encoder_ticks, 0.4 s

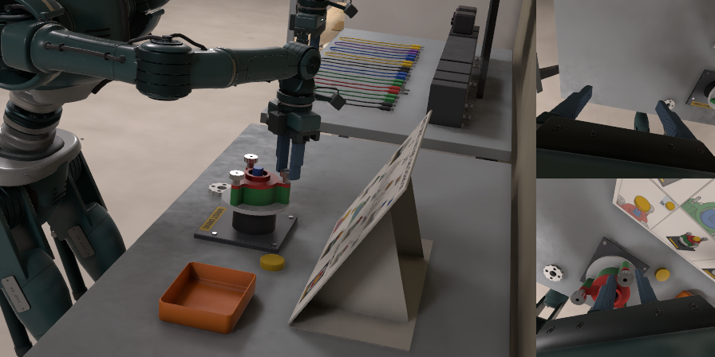R joints 92 15 -95 78 -87 86 -165, 506 -34 958, -1 0 -100, 74 -67 -1, 33. L joints 113 66 -103 101 -79 97 -145, 440 352 1062, 0 0 -100, 0 -100 0, 110. Torso joints 404. Base. Camera 841 -1533 1540, -22 90 -37, 96 27 8
3091,2221,968,2940,1057,3029,174,33,3335,2800,881,3198,1146,3147,394,110,404,0,0,2048

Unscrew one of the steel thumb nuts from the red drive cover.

3091,2222,968,2940,1058,3027,455,33,3335,2800,881,3198,1146,3147,394,110,404,0,0,2048
